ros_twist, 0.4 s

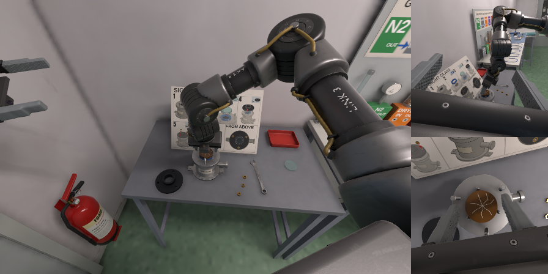R 564 -187 145, 39 -18 -90, -41 -91 0, 66. L 555 181 475, 0 -100 4, -94 -1 -34, 110. Base. Camera 129 -28 635, 69 -25 -68, -34 -94 0

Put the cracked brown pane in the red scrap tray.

right_twist: {linear: {x: -0.001, y: 0.000, z: -0.039}, angular: {x: 0.00, y: 0.00, z: 0.00}}
right_gripper: {position: 0.066}
left_twist: {linear: {x: 0.000, y: 0.000, z: 0.000}, angular: {x: 0.00, y: 0.00, z: 0.00}}
left_gripper: {position: 0.110}
cmd_vel: {linear: {x: 0.000, y: 0.000}, angular: {z: 0.000}}
